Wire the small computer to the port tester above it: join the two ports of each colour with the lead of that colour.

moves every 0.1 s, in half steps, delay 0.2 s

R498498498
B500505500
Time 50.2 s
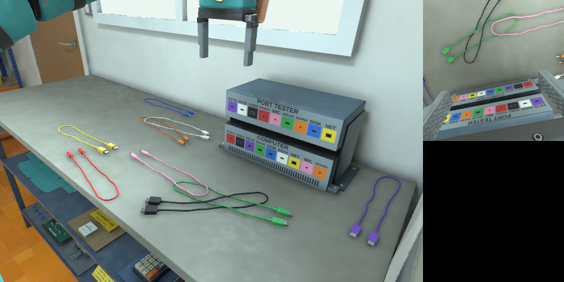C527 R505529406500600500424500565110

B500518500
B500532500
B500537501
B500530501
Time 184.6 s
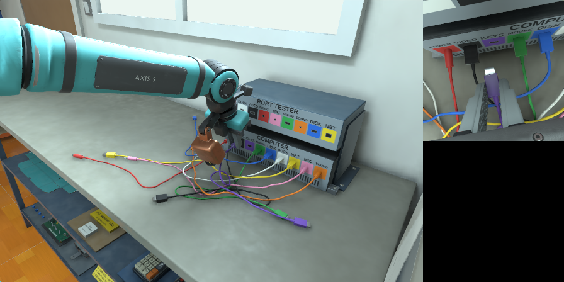C527 R519596432530588537578500437016

hold
R502502502
hold
hold
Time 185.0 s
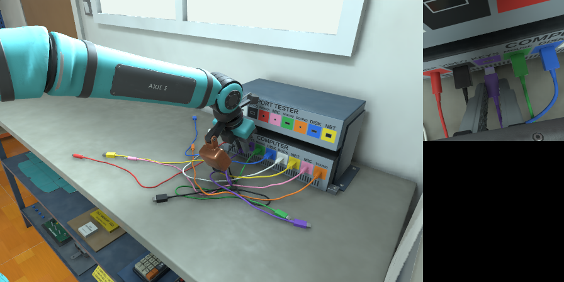C527 R523600435533587538576500435016

hold
R500498502
R501498504
R505496507
R507496509
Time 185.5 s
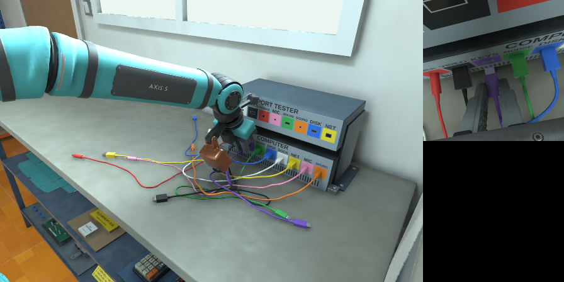C527 R523600435533587538576500435016

R507496509
R509498511
hold
hold
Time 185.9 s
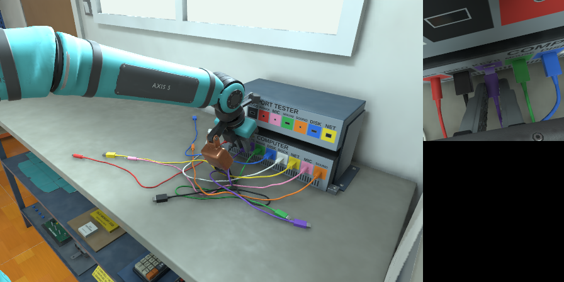C527 R524600437532587538576500435016

hold
hold
R505498507
R509498511504500497500
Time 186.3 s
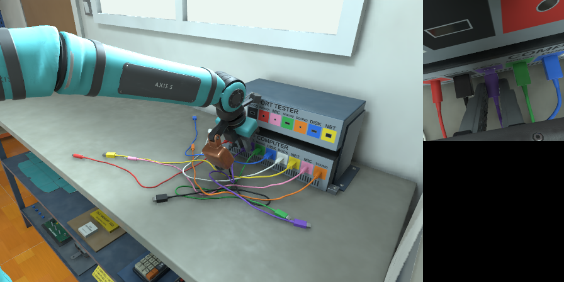C527 R524600437532587537576500435016

R512498516
R512498516505500495500
R512498516
hold
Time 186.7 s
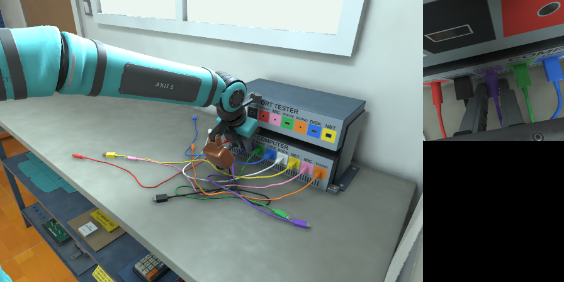C527 R525600438532587538576500435016

R507498509504500497500
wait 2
R503498504
R500498500
R498498498502500498500
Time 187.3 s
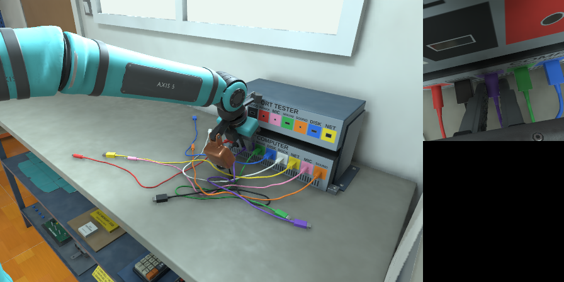C527 R525600438533587538576500435016

R496496498500500500500
hold
hold
hold
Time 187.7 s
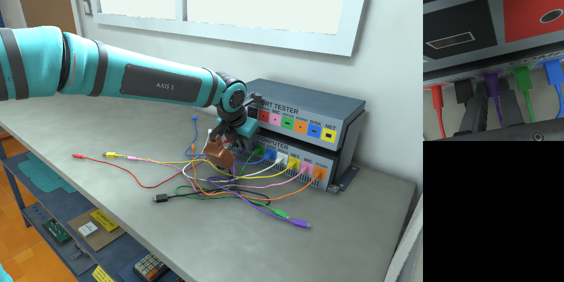C527 R525600438533586538576500435016

R498496498500500500510
R498496498500500500509
hold
hold
R496494498
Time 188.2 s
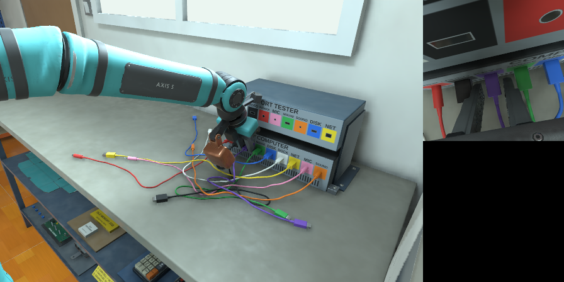C527 R525600438533587538576500435025

R492474487498496502500
R487450472496492503500
R491436446487476508500
R498436421480458514503
R510456406471444519500
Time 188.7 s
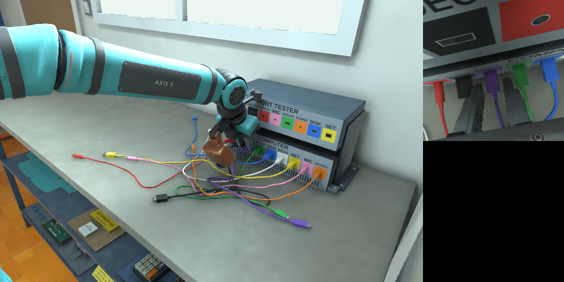C527 R524594434529588537579500438025

R518478402466436518500
R525496400462432515500
R529502397460430513500
R534504391459430509500
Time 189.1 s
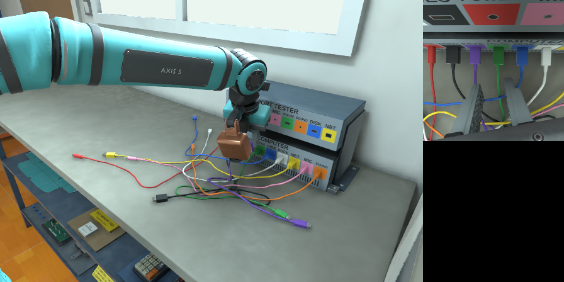C527 R526589421512595529593499463028

R538504388457430505500
R540504386458430499500
R543504384458430495500
R542504386461430491500
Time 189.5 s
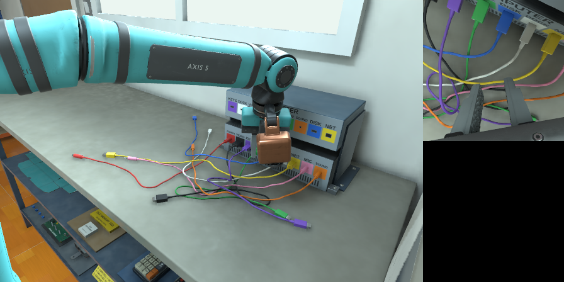C527 R532590404500600509600499503028

R542506388459430489500
R541508394462430483500
R539510398462430479500
R536514406467432476500
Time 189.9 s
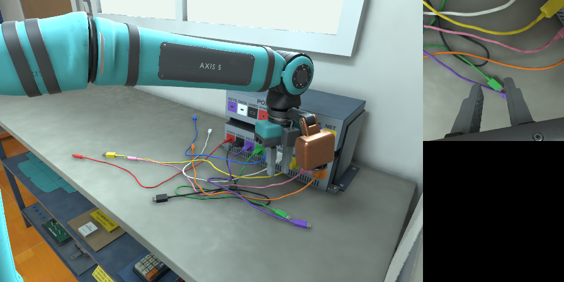C527 R540591383508599486589500546028

R533522413469436476500
R527534431476448479500
R520542450484462482500
R510532471491476489500
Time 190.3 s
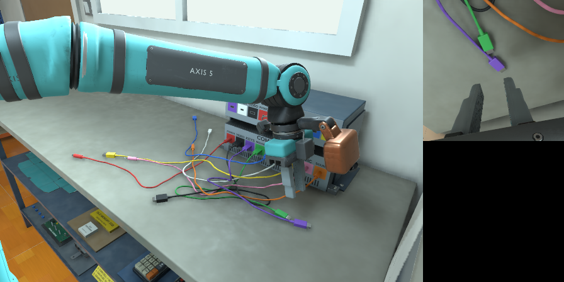C527 R546594370525594476569500573028

R504518486
hold
hold
hold
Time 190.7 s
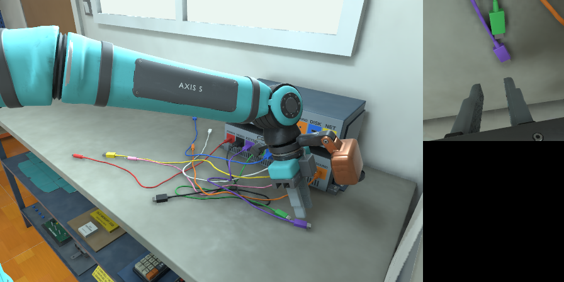C527 R548599365534591476558500581028

hold
R503506506500488498496
R510514515500476498500
R515526522500464498500
R515532524500460500500
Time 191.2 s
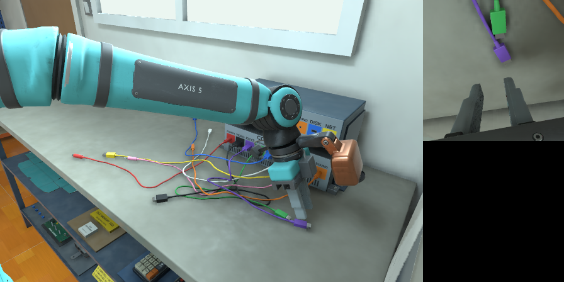C527 R549600366535591477555500583024

R512542520500466500500
R507546511500478500500
R501544506
R498534502
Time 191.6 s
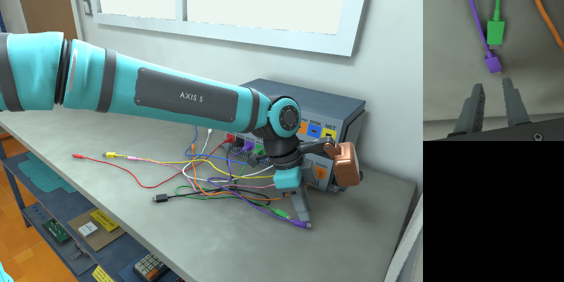C527 R551607370539591484536500593024

R494518503
R487508504
R483500506
R481498506
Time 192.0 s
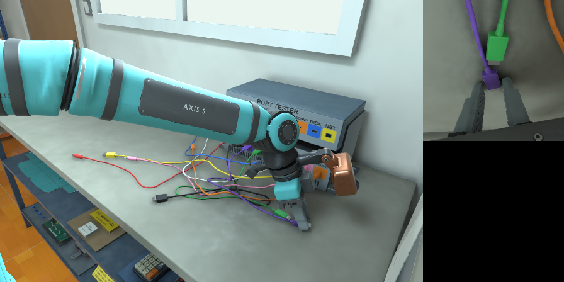C527 R551611370539591485535500594024

hold
hold
hold
R496496500500500500476
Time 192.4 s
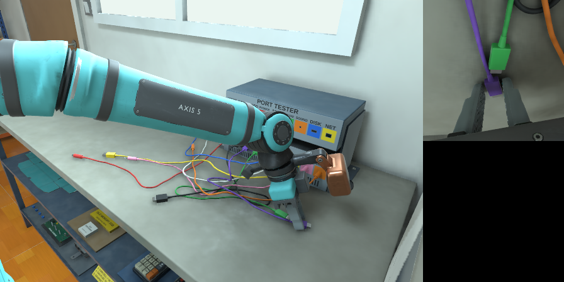C527 R549612371540591485535500594024

hold
hold
R498498500
R498496500
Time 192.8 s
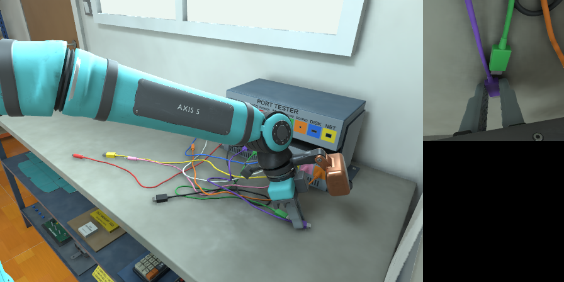C527 R549612371539591485535500594016

R498488500
R498476500
R498460500
R498450500
R498444500
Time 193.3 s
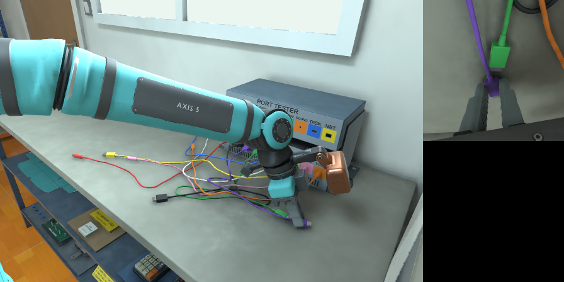C527 R549609371539591485535500594016

R498448500
R498462500
hold
hold
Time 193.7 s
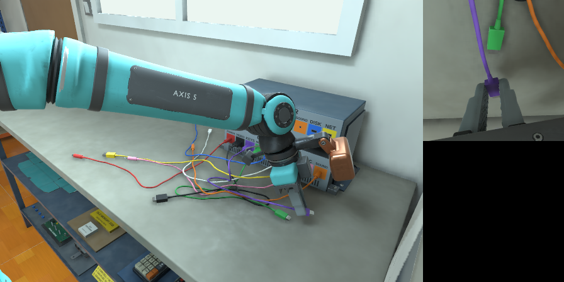C527 R549601371539591485535500594016

hold
R498496500
hold
R491482509500494498500
R481458526500486498500
R463438558500472498500
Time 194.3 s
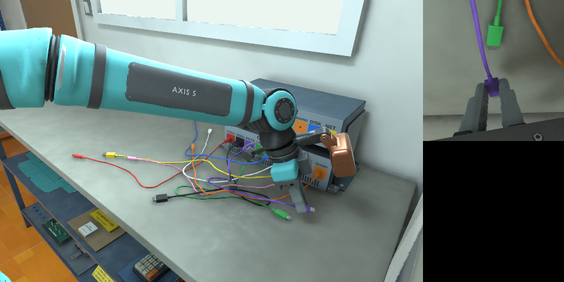C527 R549600371539591485535500594016

R442430594500456498500
R424434624500442500500
R412436640500432498500
R407440646502428498500
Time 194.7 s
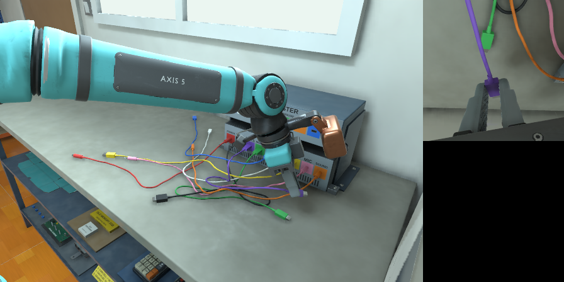C527 R543591381542590492518500598016

R405438647502426498500
R405440649502426500500
R405440651502426500500
R407442650502428500500
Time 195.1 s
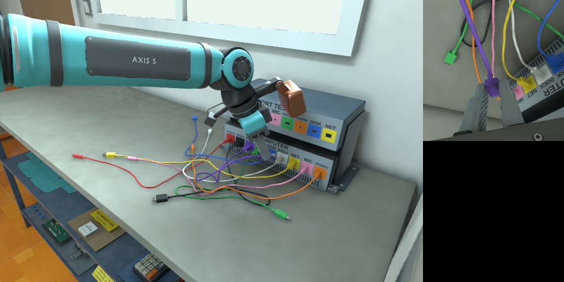C527 R528581405543590509478501598016

R409442646504430499500
R424454638504436500500
R446472626504446500500
R473494603502460500500
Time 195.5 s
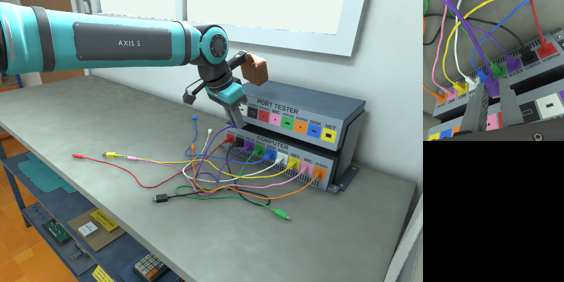C527 R513572429537589525441501581016

R495512576502476500500
R506514547502488500500
R505510523
R503504508
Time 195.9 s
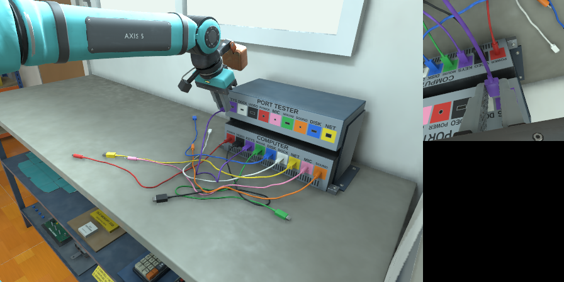C527 R508571445530589533425501567016

hold
hold
hold
hold
R500498498
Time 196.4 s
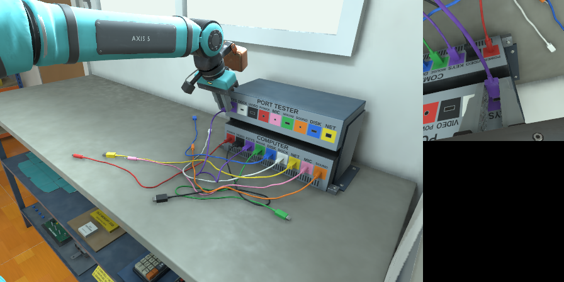C527 R509572447530589534425500566016

hold
hold
R498498498
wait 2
R500498500
R502498502
R503498506
R505498507
R509498509
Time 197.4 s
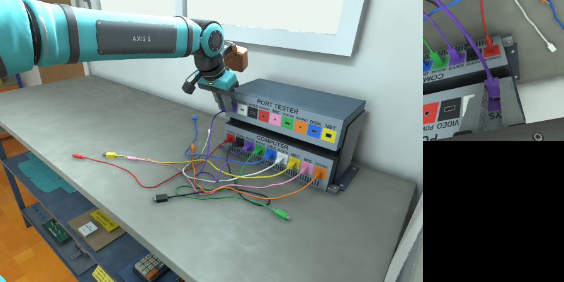C527 R509572448530589534425500566016

R509498511
R507498509
hold
hold
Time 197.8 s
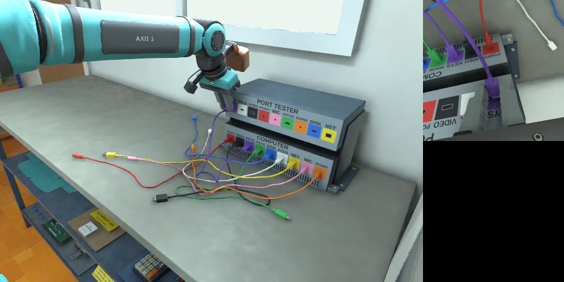C527 R511572449529589534425500566016

hold
R505498505
R509498509
R511498511
R512498514
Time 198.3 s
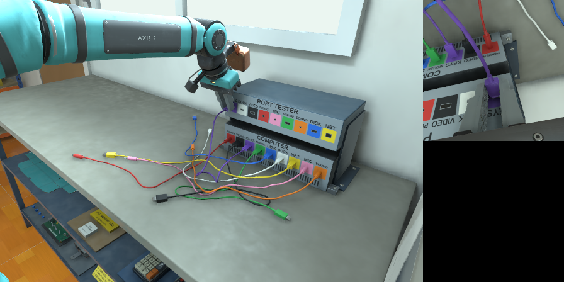C527 R511572450529590534425500566016

hold
hold
R509498509504500497500
hold
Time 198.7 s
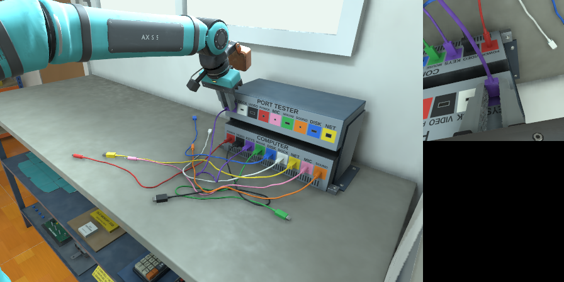C527 R512572451528590533424500565016

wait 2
R503498504
R500498500
R498498498
R498498498
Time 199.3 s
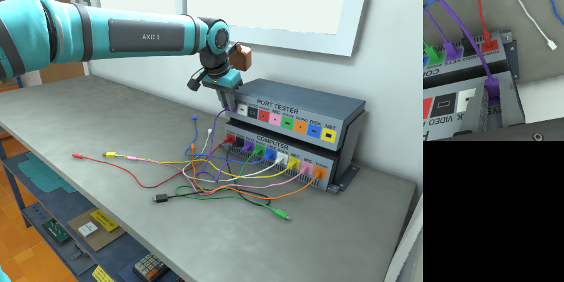C527 R512572451528590533424500565016

R498498498
hold
R498498498
hold
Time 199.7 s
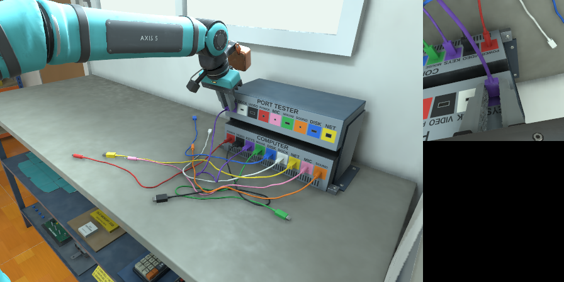C527 R512572451529589534424500565016

hold
hold
R498498498500500500510
R498498498500500500509
R499492496
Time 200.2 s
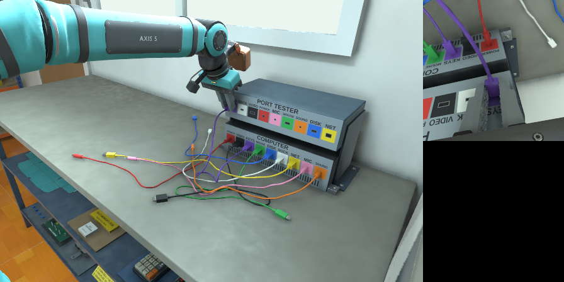C527 R512573450529589535424500565025

R496470483500504500500
R497448463500512500500
R515450427500534500500
R539470396500558500500
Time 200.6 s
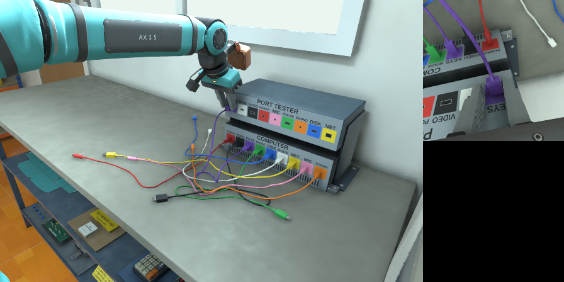C527 R511569448530589534426500567025

R560506376498576502503
R567534367498586502500
R561556365498588502500
R552566361498590500500
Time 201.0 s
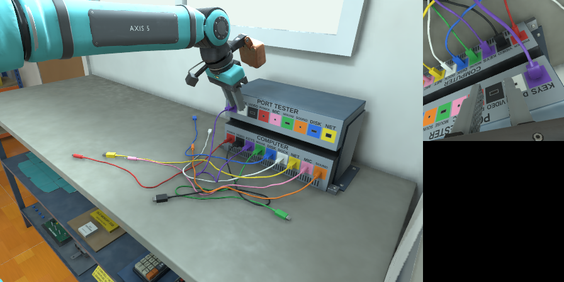C527 R519568430539590521455499589028

R542570358498590500500
R536570359498590500500
R537568362498590500500
R539566366498590502500
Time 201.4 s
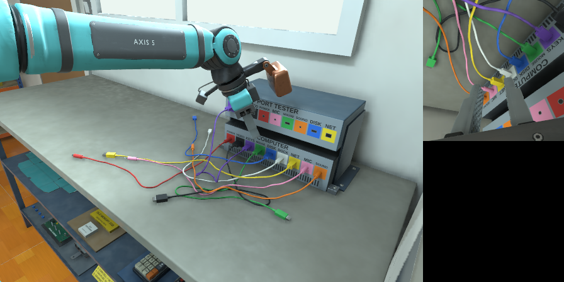C527 R528579408543590499504499600028

R542566372498588502500
R541564382498582502500
R534566405498568502500
R525564431498548500500
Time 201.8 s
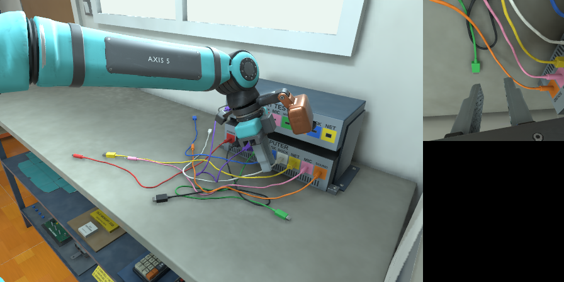C527 R535590387537591479551499586028

R513548461498528500500
R504526482
hold
R498500498500502500500
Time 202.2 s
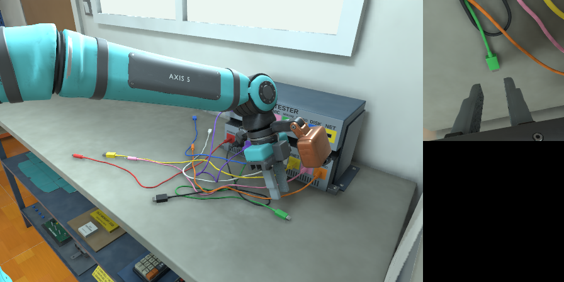C527 R538599379531591471568500573028

hold
hold
R504520499500494500500
R508542497500488500500
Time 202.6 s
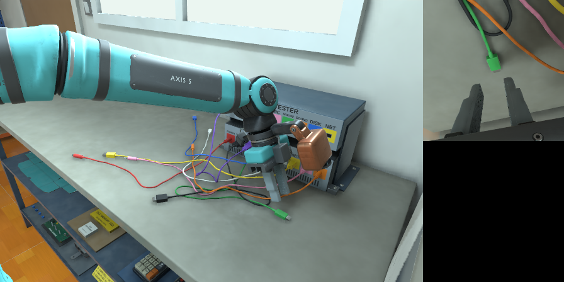C527 R538599378531591471569500572028

R508556497500488500500
R506556499
R502546500
R498536500
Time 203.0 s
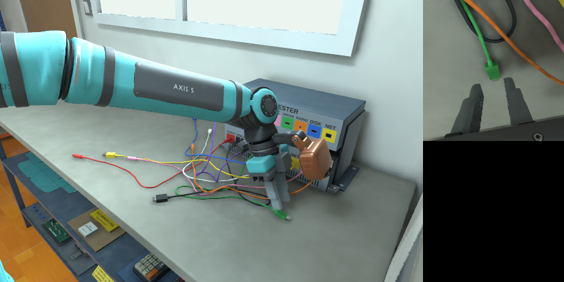C527 R540608378532591472565500576028

R498520500500498500500
hold
hold
hold
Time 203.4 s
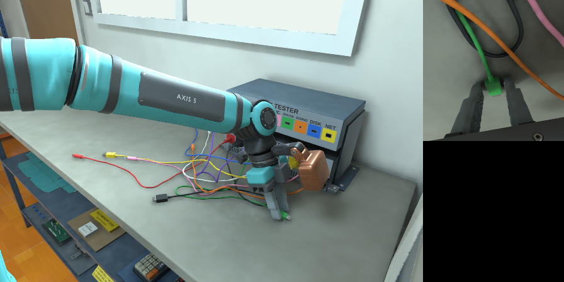C527 R540612378532591473564500577028

R498498500500500498472
hold
hold
hold
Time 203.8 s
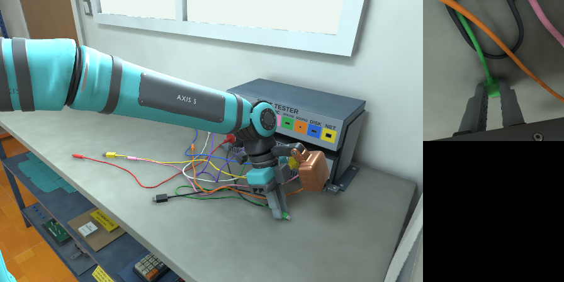C527 R540612378533590473564500577016

R496496500
R496488500
R498476500
R498460500
R498450500
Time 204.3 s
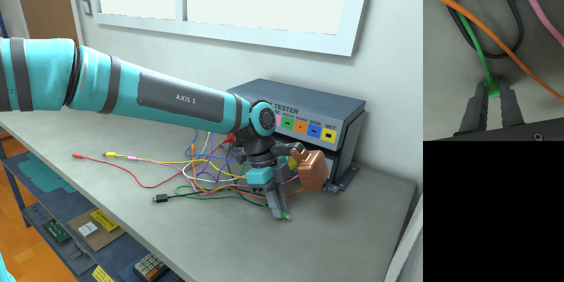C527 R540611378533590473564500577016

R498446500
R498448500
R498464500
hold
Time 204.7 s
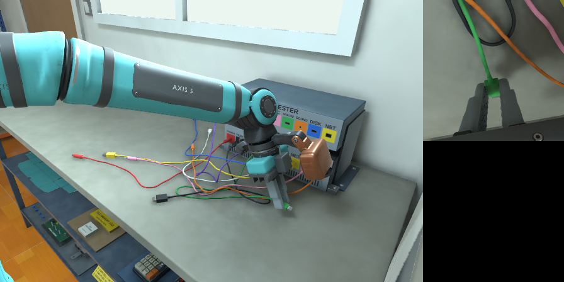C527 R540603378533590473564500577016

R498490500
hold
hold
hold
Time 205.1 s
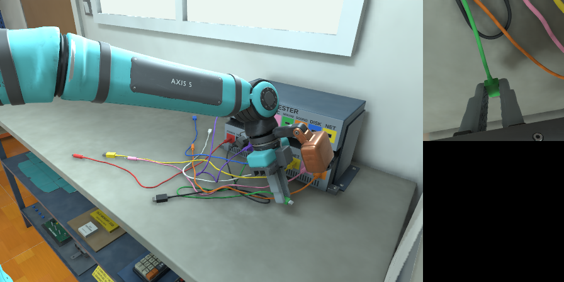C527 R540600378533590473564500577016

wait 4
R497472508500490500500
R498448518500476500500
R498432532500458500500
R497434544500440498500
R497440554500428498500
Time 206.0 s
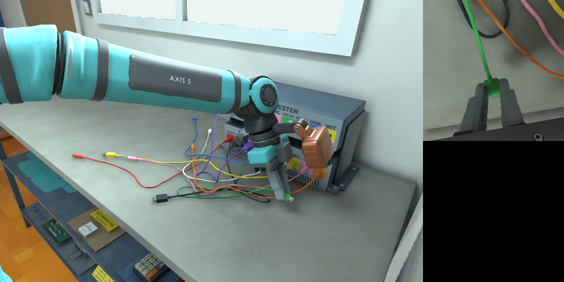C527 R540596380535590475558500582016

R497446558500422498500
R499446560500422498500
R498446562502420496500
R498446562502420496500
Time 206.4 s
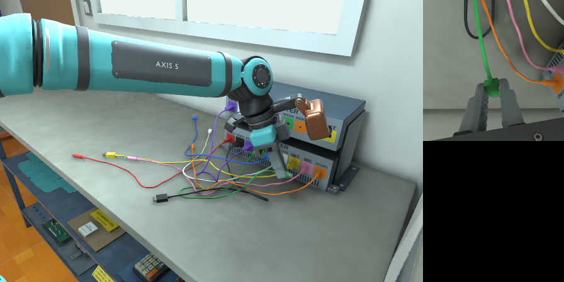C527 R540587389542590490522501598016

R499448560502420496500
R499448560502420498500
R499448560502420498500
R501452559502424498500
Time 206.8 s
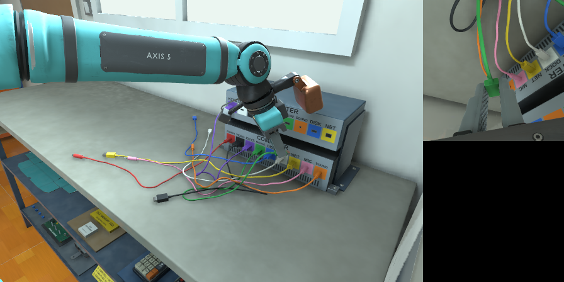C527 R540578399543590510476500597016

R503458559502428498500
R511474560502440498500
R519490559502450498500
R522506551502468498500
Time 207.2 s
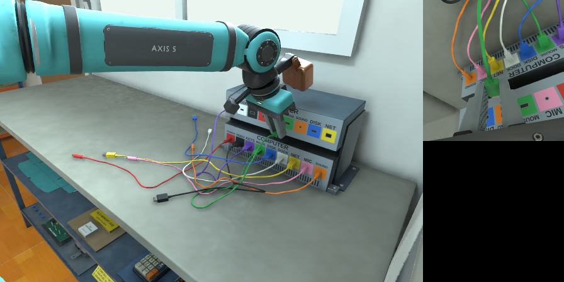C527 R540571409536589528438501578016

R521516539502482500500
R513512524
hold
hold
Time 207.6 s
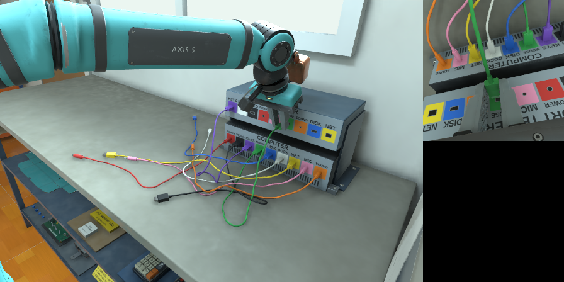C527 R544572417530589535425500566016

hold
R498496502
R501496504
R503496506
R505498507
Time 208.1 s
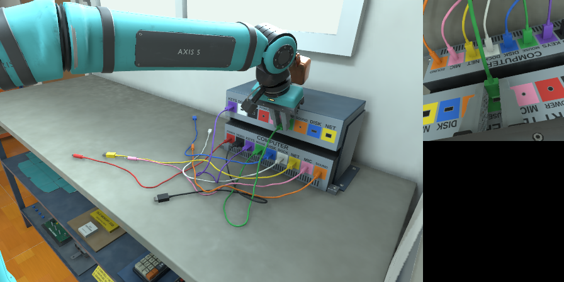C527 R544573418530589535424500565016

R507498509
R507498511
R505498509
R503496506
